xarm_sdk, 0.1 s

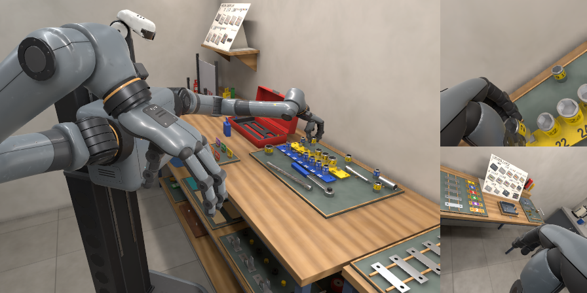R 423 -398 1198, 0 0 -100, 100 0 0, 96, tips 17 -13 122, 29 106 123, 6 107 125, -18 107 121. L 550 562 894, 2 1 -100, -68 -74 -2, 18, tips 16 -30 123, 25 -64 125, 6 -66 124, -13 -42 57. Base. Camera 621 -750 1453, -33 85 -42, 94 35 -2
right.set_servo_cartesian([423.0, -398.1, 1198.4, -179.8, 0.1, 89.8])
right.set_gripper_position(850)
right.move_thumb(16.8, -12.7, 121.9)
right.move_index(29.1, 106.0, 123.5)
right.move_middle(5.6, 107.0, 124.6)
right.move_ring(-18.0, 106.8, 121.1)
left.set_servo_cartesian([550.2, 561.9, 893.9, -178.7, -0.6, -42.7])
left.set_gripper_position(162)
left.move_thumb(15.8, -29.9, 123.0)
left.move_index(25.0, -63.5, 124.8)
left.move_middle(5.6, -66.0, 124.5)
left.move_ring(-13.5, -42.2, 56.5)
base.move(0.0, 0.0, 0.0)

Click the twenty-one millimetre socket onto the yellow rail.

right.set_servo_cartesian([422.8, -398.4, 1198.3, -179.8, 0.1, 89.8])
left.set_servo_cartesian([551.0, 562.4, 877.7, -179.0, 0.1, -41.2])
left.set_gripper_position(31)
left.move_thumb(24.9, -78.4, 94.1)
left.move_index(23.0, -35.5, 111.8)
left.move_middle(5.6, -38.9, 110.5)
left.move_ring(-13.3, -41.9, 56.8)
